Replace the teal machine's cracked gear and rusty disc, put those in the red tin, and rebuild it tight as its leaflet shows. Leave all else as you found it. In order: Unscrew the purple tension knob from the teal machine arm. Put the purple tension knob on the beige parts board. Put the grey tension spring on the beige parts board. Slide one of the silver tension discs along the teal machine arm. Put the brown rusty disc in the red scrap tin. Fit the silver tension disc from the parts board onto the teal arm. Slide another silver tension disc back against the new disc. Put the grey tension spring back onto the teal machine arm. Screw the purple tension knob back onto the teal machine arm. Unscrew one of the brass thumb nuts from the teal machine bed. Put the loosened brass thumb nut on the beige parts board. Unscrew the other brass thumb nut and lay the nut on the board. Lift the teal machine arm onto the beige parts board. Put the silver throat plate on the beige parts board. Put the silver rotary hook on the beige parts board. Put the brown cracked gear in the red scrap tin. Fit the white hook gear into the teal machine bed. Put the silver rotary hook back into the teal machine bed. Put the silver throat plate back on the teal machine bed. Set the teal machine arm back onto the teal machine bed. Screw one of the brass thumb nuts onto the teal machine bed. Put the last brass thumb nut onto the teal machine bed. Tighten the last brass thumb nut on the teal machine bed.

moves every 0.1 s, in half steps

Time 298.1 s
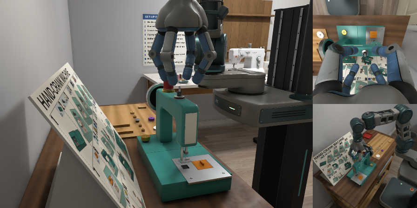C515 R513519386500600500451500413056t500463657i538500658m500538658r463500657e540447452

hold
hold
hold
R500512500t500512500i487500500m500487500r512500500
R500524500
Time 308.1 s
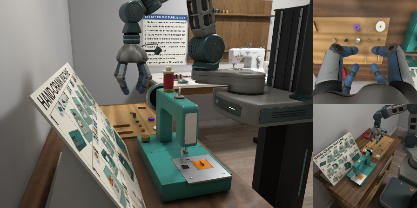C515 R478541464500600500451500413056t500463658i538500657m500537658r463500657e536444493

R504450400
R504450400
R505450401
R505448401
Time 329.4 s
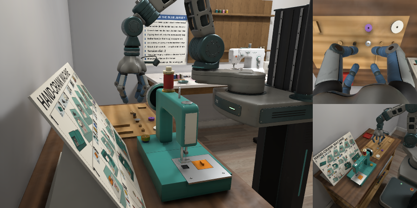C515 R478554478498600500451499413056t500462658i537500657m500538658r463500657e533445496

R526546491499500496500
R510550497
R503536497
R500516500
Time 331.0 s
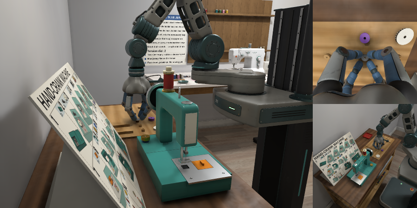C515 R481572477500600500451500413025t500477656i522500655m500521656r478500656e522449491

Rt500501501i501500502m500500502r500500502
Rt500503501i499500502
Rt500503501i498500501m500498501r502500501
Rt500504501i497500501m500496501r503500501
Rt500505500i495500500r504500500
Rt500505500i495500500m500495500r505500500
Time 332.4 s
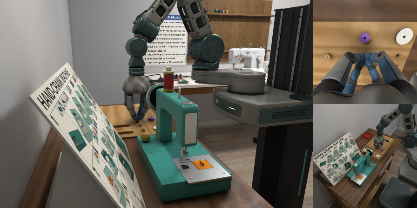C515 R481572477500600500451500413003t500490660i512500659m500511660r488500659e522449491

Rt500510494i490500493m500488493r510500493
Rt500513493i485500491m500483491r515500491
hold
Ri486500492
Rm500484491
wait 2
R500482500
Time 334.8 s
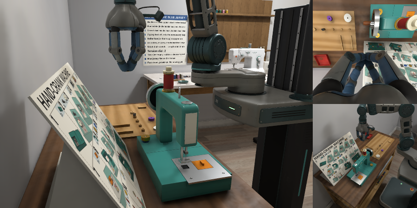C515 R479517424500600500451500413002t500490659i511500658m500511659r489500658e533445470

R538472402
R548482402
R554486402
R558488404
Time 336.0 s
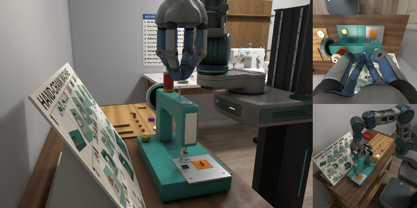C515 R513518385500600500451500413002t500490659i511500658m500511659r489500658e542445451

R498510501
hold
hold
R500500500
R500504500
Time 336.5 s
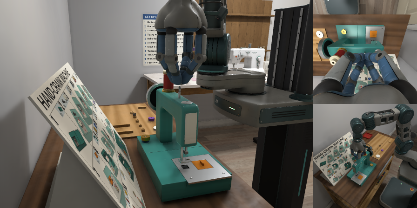C515 R513519385500600500451500413002t500490659i511500658m500511659r489500658e542446451

R500508500
R500512500
R500512500
R500512500
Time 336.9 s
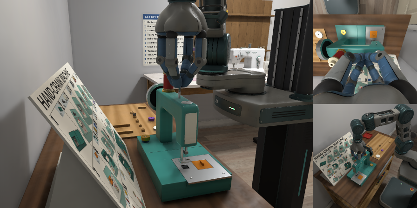C515 R513521385500600500451500413002t500490659i511500658m500511659r489500658e542446451

R500512500
R500512500
R500512500
R500512500
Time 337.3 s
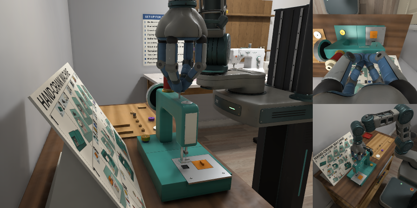C515 R513524385500600500451500413002t500490659i508500656m500511659r489500658e542446450

R497514500
R497498500
hold
hold
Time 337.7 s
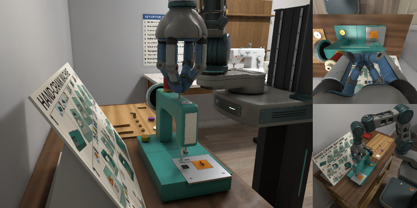C515 R513524385500600500451500413002t500490659i509500656m500511659r489500658e542446450

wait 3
R497500500
R497504500
R497508500
R497512500
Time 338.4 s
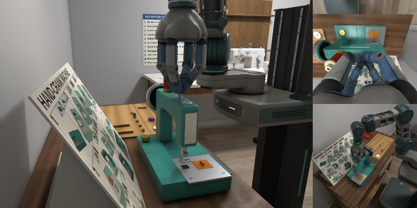C515 R513524385500600500451500413002t500490659i509500656m500511659r489500658e541446450

R497516500
R499498498
hold
hold
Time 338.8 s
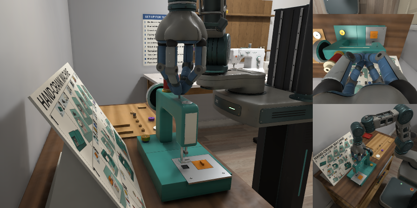C515 R513525385500600500451500413002t500490659i509500657m500511659r489500658e541446450

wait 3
R497496500
R496498501
hold
hold
R496498498
R497496497
hold
R500498497
hold
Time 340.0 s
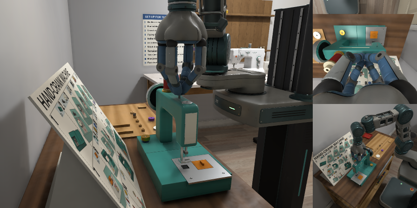C515 R513525385500600500451500413002t500490659i509500657m500511659r489500658e541446450

R502496499
hold
R501498502
hold
R500498503
R497498503
hold
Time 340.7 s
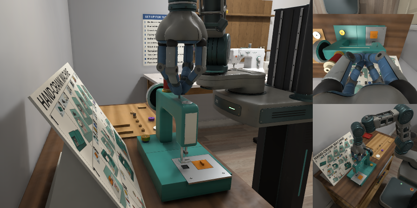C515 R513525385500600500451500413002t500490659i509500657m500511659r489500658e542446450

hold
R497498500
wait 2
R499500498
R499504498
R499508498
R497512500
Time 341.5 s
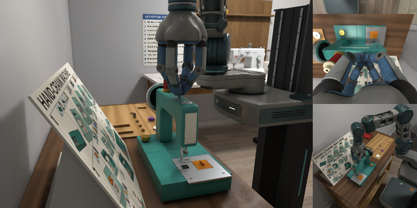C515 R513525385500600500451500413002t500490659i509500657m500511659r489500658e541446450

R497512500
R497510500
R500500500
hold
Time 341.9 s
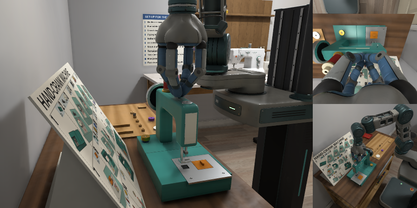C515 R513526385500600500451500413002t500490659i508500656m500511659r489500658e541446450

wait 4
R497498500
R497496500
R497492500
R497490500
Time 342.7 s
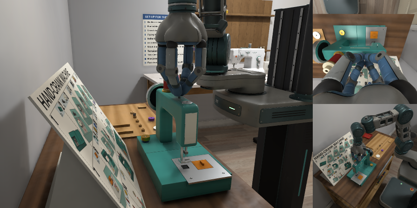C515 R513526385500600500451500413002t500490659i509500657m500511659r489500658e541446450

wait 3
R499498498
R499500498
R499502498
R497506500
R497508500
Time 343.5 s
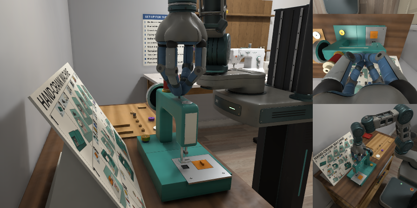C515 R513526385500600500451500413002t500490659i509500657m500511659r489500658e541446450

R497510500
R499500498
hold
hold
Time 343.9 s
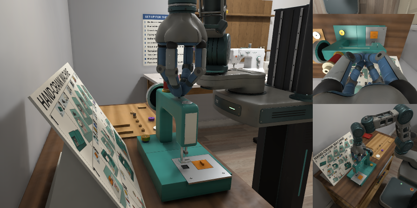C515 R513526385500600500451500413002t500490659i509500656m500511659r489500658e541446450

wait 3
R496500501
R494500502
R493502501
R493502498
R495500497
R496500495
R499500496
R500500494
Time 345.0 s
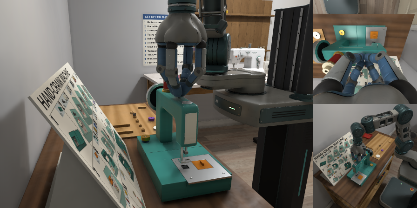C515 R513526385500600500451500413002t500490659i509500656m500511659r489500658e541446450

R502500496
R503500497
R503500500
R501500502
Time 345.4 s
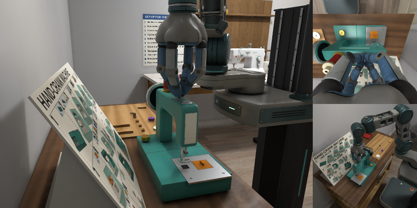C515 R513526385500600500451500413002t500490659i509500656m500511659r489500658e542446450

R500500503
R498500504
hold
R497502503
hold
R497500500
R499500498
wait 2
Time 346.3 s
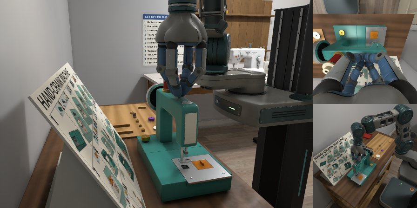C515 R513526385500600500451500413002t500490659i509500656m500511659r489500658e541446450

R499504498
R497508500
R497512500
hold
R499500498
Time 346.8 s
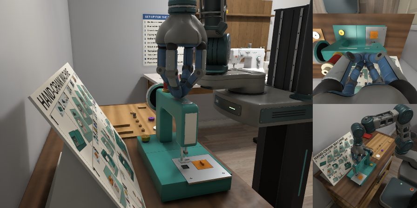C515 R513527385500600500451500413002t500490659i508500656m500511659r489500658e541446450

hold
hold
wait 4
R497498500
R497496500
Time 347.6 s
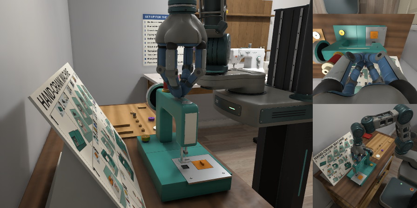C515 R513526385500600500451500413002t500490659i508500656m500511659r489500658e541446450

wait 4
R499502498
R499504498
R499506498
R497510500
R500500500
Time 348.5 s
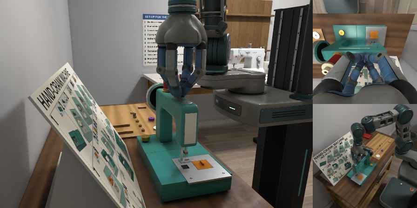C515 R513527385500600500451500413002t500490659i508500656m500511659r489500658e541446450

hold
hold
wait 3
R497502500
R497504500t500519489i480500487m500474483r523500485
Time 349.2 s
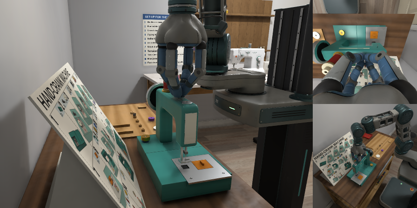C515 R513527385500600500451500413002t500490659i508500656m500511659r489500658e541446450

Rt500527482i468500476m500462471r535500473
R497506500t500530478i464500470m500458465r539500467
Rt500520485i475500481m500469476r529500478
Rt500499496i497500495m500494492r505500493
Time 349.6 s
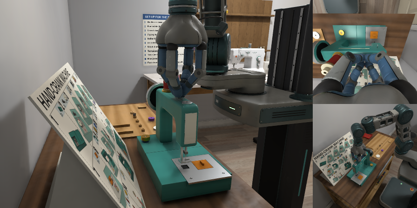C515 R513527385500600500451500413000t500493657i507500655m500508657r492500656e541446450

Rt500485500i515500501m500513499r487500500
Rt500482502i517500503m500517501r483500502
Rt500483502i518500503m500519502r483500503
R501500502t500494501i508500502m500509502r492500502
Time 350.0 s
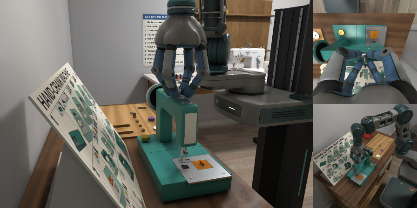C515 R513527385500600500451500413030t500475658i524500657m500524657r476500657e541446450

Rt500499500i502500501m500502501r498500501
Rt500502500i499500500r501500500
Rt500502500
R500496500i499500500
R500482500
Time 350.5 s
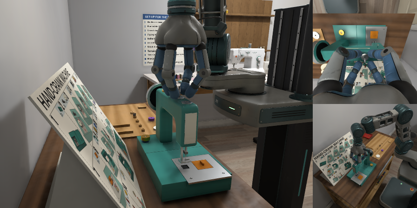C515 R513527385500600500451500413029t500476658i524500657m500524658r476500658e541446450

R502468499
R504464492
R506468482t500494500i506500500m500505500r495500500
R510482468t500486500i514500500m500514500r487500500
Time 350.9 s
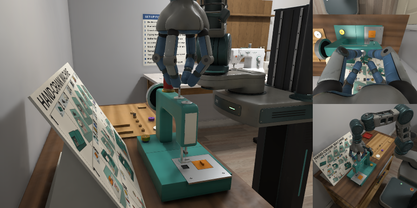C515 R514520383500600500451500413033t500474658i526500658m500526658r474500658e542446449

R512494458
R512500458
R512500464
R506500479
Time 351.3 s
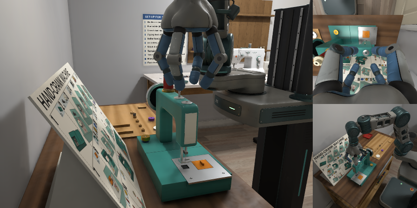C515 R516519375500600500451500413056t500463658i537500658m500537658r463500658e542448442

hold
R500500500
hold
R500502500t500506500i494500500m500493500r506500500
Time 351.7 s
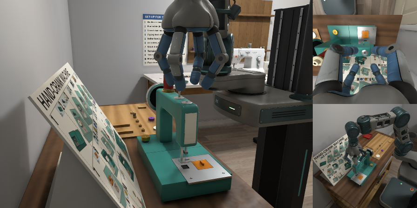C515 R516519374500600500451500413056t500463658i537500658m500538658r463500658e542448441

R498512501t500512500i487500500m500487500r512500500
R497522500t500507500i494500500m500493500r506500500
R499528498t500504499i493500498m500493498r507500498
R500530500t500504500i496500500m500496500r504500500
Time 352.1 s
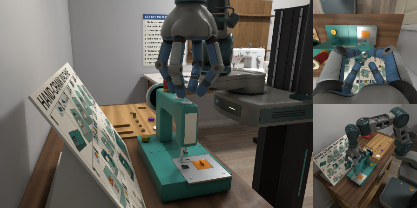C515 R516524374500600500451500413038t500472658i529500657m500528658r471500657e542448441

R498526501t500504499i495500499m500495498r505500499
R498520501t500506498i492500497m500491497r508500497
Rt500501499i498500499m500498499r501500499
Rt500503499i496500498m500495498r504500498
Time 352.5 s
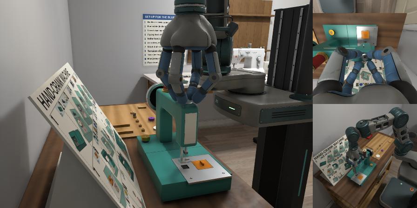C515 R516528374500600500451500413026t500477656i522500655m500521656r478500655e542449440

Rt500498501i502500501m500502501r498500501
R500500500t500502499i497500499m500497499r503500499
Rt500502501i500500502m500500502r500500502
Rt500502501
Rt500501502i499500502m500499502r501500502
Rt500503501i497500501m500497501r503500501
Rt500505500i496500500m500496500r504500500
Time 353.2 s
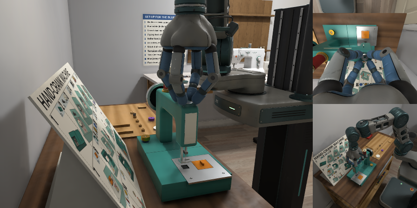C515 R516528374500600500451500413022t500479658i520500657m500520657r479500657e542449440

Rt500506500i495500500m500495500r505500500
Rt500505500i495500500m500495500r505500500
Rt500505500i495500500m500495500r505500500
Rt500505500i495500500m500495500r505500500
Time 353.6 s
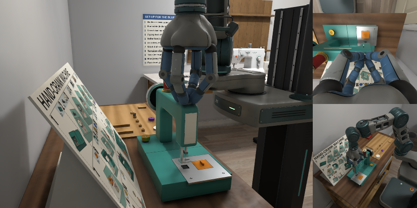C515 R516528374500600500451500413009t500486658i515500657m500514657r485500657e542449440

Rt500506500i495500500m500495500r505500500
Rt500506500i495500500m500495500r505500500
Rt500506500i494500500m500494500r506500500
Rt500505499i493500499m500496499r507500499
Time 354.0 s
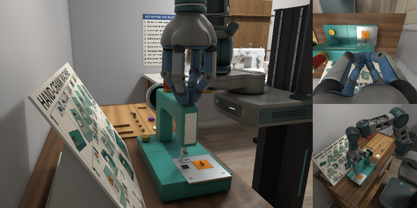C515 R516527374500600500451500413003t500490659i512500659m500512659r488500659e542449440

Rt500505497i495500497m500495497r505500497
Rt500508495i491500494m500490494r509500494
Rt500511493i486500491m500485491r513500491
Rr514500492
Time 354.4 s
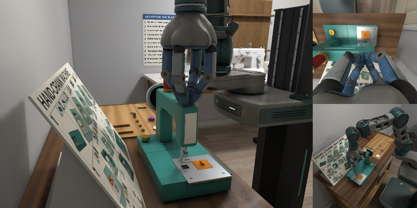C515 R516528374500600500451500413003t500490659i512500658m500511659r489500658e542449440

hold
Ri486500492
hold
hold
R500484500
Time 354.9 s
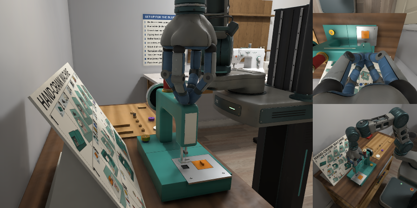C515 R516527374500600500451500413002t500490658i511500658m500511658r489500658e542449440

R500466503
R498456507
R497462515
R493476529
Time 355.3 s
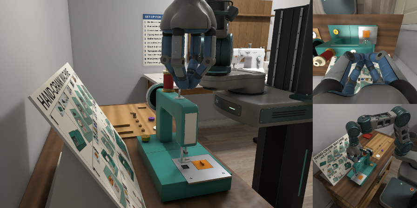C515 R515519376500600500451500413002t500490658i511500658m500511658r489500658e542448443

R489492543
R488498547
R490500537
R494500521
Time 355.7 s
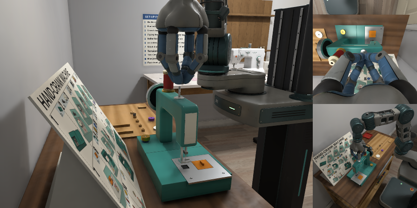C515 R513519385500600500451500413002t500490658i511500658m500511658r489500658e542445450

hold
hold
hold
R498502501
R500506503
